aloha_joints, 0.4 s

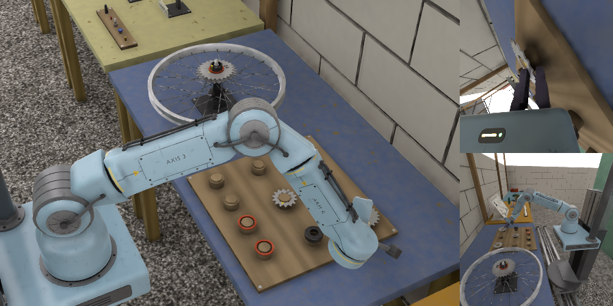R joints 15 66 -26 85 -61 -83 -25, 676 -182 838, 56 57 -59, -43 -41 -80, 11. Torso joints 537. Base. Camera -16 -909 1949, 33 66 -67, 89 -45 -1
[0.254, 1.145, -0.452, 1.476, -1.060, -1.446, -0.432, 0.15, 0.537, 0.000, 0.000, 0.000]

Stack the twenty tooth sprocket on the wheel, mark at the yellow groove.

[0.361, 1.150, -0.315, 1.478, -0.959, -1.565, -0.483, 0.00, 0.536, 0.000, 0.000, 0.000]
